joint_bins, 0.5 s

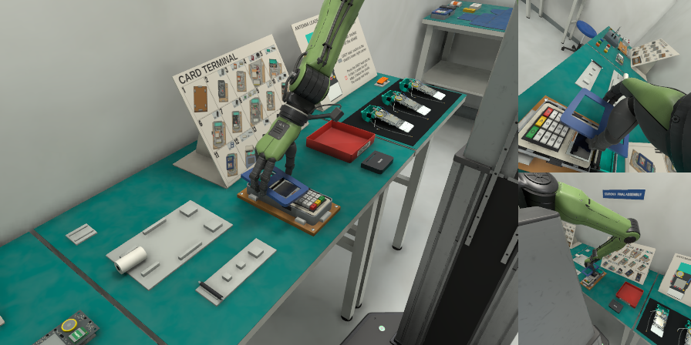R joints -50 52 104 -18 49, 233 -402 906, 1 -7 -100, 100 2 1, 79, tips 16 0 124, 23 93 126, 7 93 125, -10 43 56. Torso joints 915. Base. Camera 791 93 1443, -59 -57 -57, -70 71 0

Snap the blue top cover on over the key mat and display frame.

111 123 132 149 118 170 128 129 128 128 127 127 128 128 128 128 128 128 127 128 128 128
